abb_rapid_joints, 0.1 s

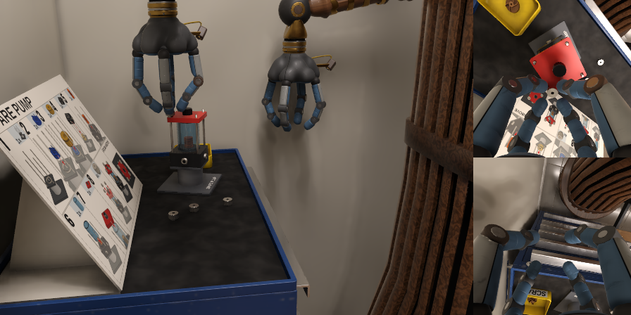R joints -9 -44 15 121 10 -78 -61, 200 -330 104, 0 0 -100, 54 84 0, 62, tips 0 -40 179, 41 0 179, -1 41 178, -40 0 179. L joints 6 41 -84 82 41 -88 72, 517 -161 196, 0 0 -100, -100 5 0, 28, tips 0 24 179, 24 0 178, 0 -24 179, -24 0 178. Torso joints 845. Base. Camera 490 804 382, -11 -94 -31, -99 13 -2
T_ROB_R: MoveAbsJ [-9.3,-44.0,14.6,120.9,10.4,-77.8,-60.8], vmax, fine, tool0;
T_ROB_R: g_MoveTo 61.8;
T_ROB_R: Set_thumb [0.0,-40.5,178.8];
T_ROB_R: Set_index [40.7,-0.2,179.4];
T_ROB_R: Set_middle [-0.5,40.9,178.4];
T_ROB_R: Set_ring [-40.2,0.0,179.2];
T_ROB_L: MoveAbsJ [5.7,41.1,-84.3,81.9,41.1,-87.7,72.0], vmax, fine, tool0;
T_ROB_L: g_MoveTo 28.2;
T_ROB_L: Set_thumb [0.0,23.8,178.6];
T_ROB_L: Set_index [23.8,0.4,178.4];
T_ROB_L: Set_middle [0.4,-24.0,178.6];
T_ROB_L: Set_ring [-23.6,0.3,178.4];
Set_torso [844.6];
Set_base [0.0,0.0,0.0];

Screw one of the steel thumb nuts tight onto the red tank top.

T_ROB_R: Set_thumb [0.0,-40.6,178.8];
T_ROB_R: Set_index [40.8,-0.2,179.4];
T_ROB_R: Set_middle [-0.5,41.0,178.4];
T_ROB_R: Set_ring [-40.3,0.0,179.1];
T_ROB_L: MoveAbsJ [4.7,37.0,-78.7,82.1,35.8,-90.4,95.4], vmax, fine, tool0;
T_ROB_L: Set_thumb [0.0,23.2,178.6];
T_ROB_L: Set_index [23.8,0.4,178.0];
T_ROB_L: Set_middle [0.5,-24.9,178.6];
T_ROB_L: Set_ring [-22.9,0.3,178.3];
Set_base [0.0,0.1,0.0];
